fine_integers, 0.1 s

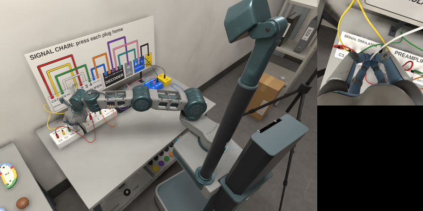R 561 577 92, 35 21 -91, -18 -94 -29, 1, tips 0 -12 158, 13 0 159, 0 9 157, -8 0 157. Base. Camera -282 600 965, 59 -41 -70, -53 -85 6
56054,57675,9224,-28197,3411,-4839,144,0,-1190,15800,1268,0,15854,0,854,15666,-826,0,15714,0,0,0

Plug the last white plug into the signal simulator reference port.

56003,57545,7909,-28239,3420,-4825,0,0,-415,15482,26,0,15206,0,109,15229,19,0,15223,15,0,-1
